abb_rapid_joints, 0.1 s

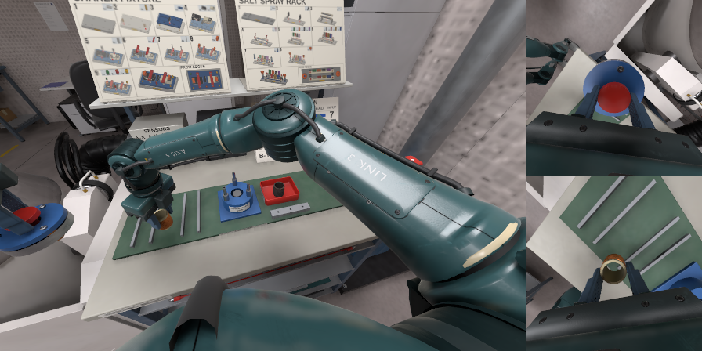R joints 99 -17 -113 60 -71 66 13, 458 175 109, 7 11 -99, 87 -50 0, 41. L joints 124 69 -121 99 101 -90 -34, 438 400 215, 0 2 -100, 87 50 1, 50. Torso joints 465. Base. Head -15 42. Camera 111 -21 520, 72 -19 -67, -26 -97 0
T_ROB_R: MoveAbsJ [98.7,-17.4,-112.7,59.7,-71.2,65.7,12.9], vmax, fine, tool0;
T_ROB_R: g_MoveTo 40.9;
T_ROB_L: MoveAbsJ [124.4,69.2,-121.4,99.0,100.8,-89.7,-33.6], vmax, fine, tool0;
T_ROB_L: g_MoveTo 50.0;
Set_torso [465.1];
Set_base [0.0,0.0,0.0];
Set_head [-15.0,42.0];

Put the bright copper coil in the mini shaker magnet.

T_ROB_R: MoveAbsJ [103.1,-12.0,-110.2,64.9,-69.8,68.1,12.3], vmax, fine, tool0;
T_ROB_R: g_MoveTo 31.6;
T_ROB_L: MoveAbsJ [124.7,69.1,-121.2,99.1,100.8,-90.1,-33.4], vmax, fine, tool0;
T_ROB_L: g_MoveTo 40.0;
Set_base [0.0,-0.2,0.0];
